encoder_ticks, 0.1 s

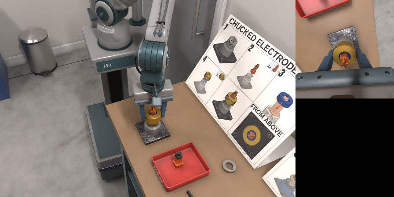R joints -36 44 -56 94 40 64 157, 600 -1 83, 0 0 -100, -13 -99 0, 53. Torso joints 529. Base. Camera 1122 -185 712, -67 22 -71, 31 95 -1
1633,2554,1416,3116,2506,2771,3839,53,529,0,0,2048

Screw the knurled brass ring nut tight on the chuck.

1633,2555,1414,3116,2501,2771,3839,37,529,0,0,2048
